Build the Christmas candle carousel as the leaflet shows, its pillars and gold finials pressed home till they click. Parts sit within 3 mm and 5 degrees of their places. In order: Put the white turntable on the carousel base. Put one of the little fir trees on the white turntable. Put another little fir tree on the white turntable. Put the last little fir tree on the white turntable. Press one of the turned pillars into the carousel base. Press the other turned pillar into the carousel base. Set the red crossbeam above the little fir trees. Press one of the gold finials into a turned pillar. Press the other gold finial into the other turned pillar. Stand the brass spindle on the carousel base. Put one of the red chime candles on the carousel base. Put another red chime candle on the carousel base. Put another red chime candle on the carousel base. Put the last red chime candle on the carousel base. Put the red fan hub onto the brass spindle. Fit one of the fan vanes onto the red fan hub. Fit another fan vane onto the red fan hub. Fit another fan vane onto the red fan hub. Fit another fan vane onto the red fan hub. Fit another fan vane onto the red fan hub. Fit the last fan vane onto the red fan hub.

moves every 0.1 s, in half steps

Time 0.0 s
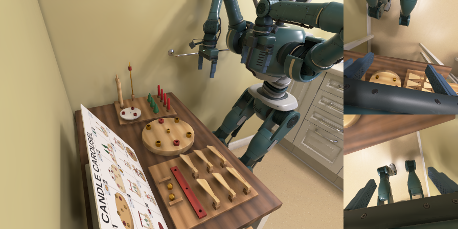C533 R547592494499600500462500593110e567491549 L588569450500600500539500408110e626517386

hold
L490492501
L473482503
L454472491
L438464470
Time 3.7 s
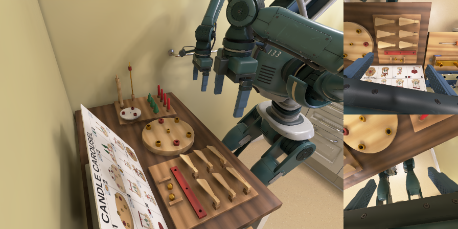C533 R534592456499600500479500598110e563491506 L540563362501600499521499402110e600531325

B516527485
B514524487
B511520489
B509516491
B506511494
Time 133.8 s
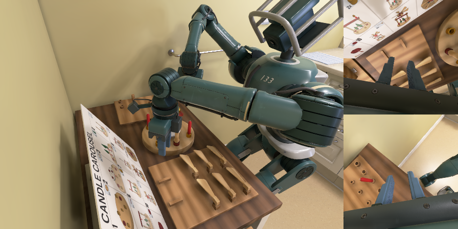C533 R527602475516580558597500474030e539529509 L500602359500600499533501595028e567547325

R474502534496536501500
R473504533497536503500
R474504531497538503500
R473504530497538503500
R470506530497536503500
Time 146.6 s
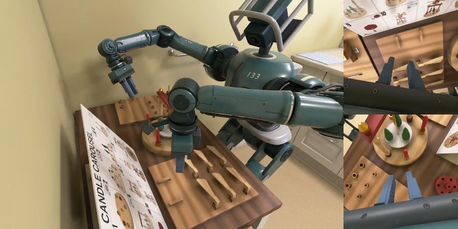C533 R463599443545588482464500407024e493551504 L512602344500600499504501600028e585548331

hold
hold
hold
hold
R486492496501496504500
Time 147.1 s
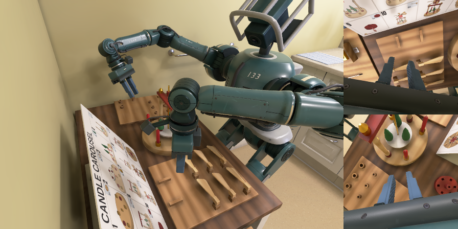C533 R463599443545588482464500407024e493551504 L512602344500600499504501600028e585548331

R472488490504490507514
R466500480505484512500
R463518471505478517500
R462528467506474522500
R462534464506474524500
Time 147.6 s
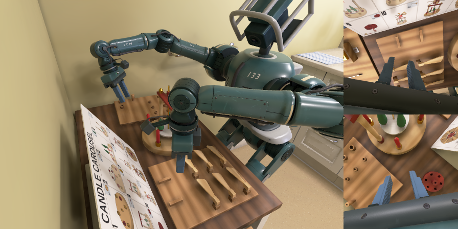C533 R453602436533594494482500402038e493553489 L512602344500600499504501600028e585548331

R464536466503474524500
R465538464503472524500
R467538463502472526500
R468540462500472524500
R467540463499474525500
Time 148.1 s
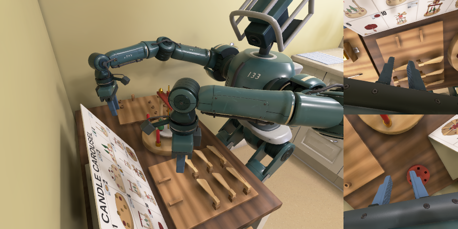C533 R444612426512599501508500400038e494558476 L512602344500600499504501600028e585548331

R467542463497474524500
R468542464497472524500
R469542466495472524500
R472542469493474522500
R476542473493478519500
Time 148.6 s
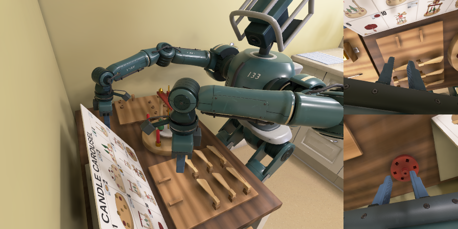C533 R436624417491600497532501405038e494563471 L512602344500600499504501600028e585548331

R483540481495486512500
R488534487497492508500
R492520494
hold
hold
hold
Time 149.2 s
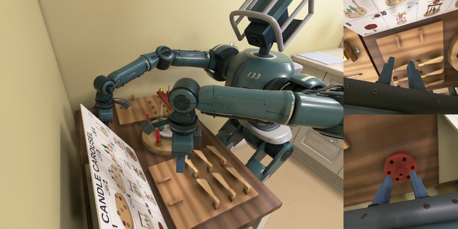C533 R434630415486599495537501407038e494567470 L512602344500600499504501600028e585548331

R500516500
R499532499
R496536498
R496530498
R499518499
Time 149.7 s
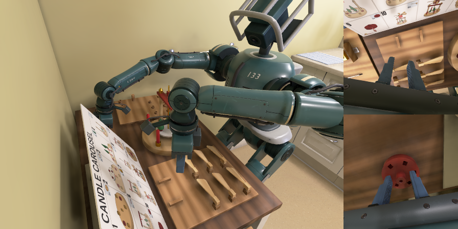C533 R433636414486599495537501407038e494571469 L512602344500600499504501600028e585548331

hold
hold
R499500501500500500475
hold
R500500500
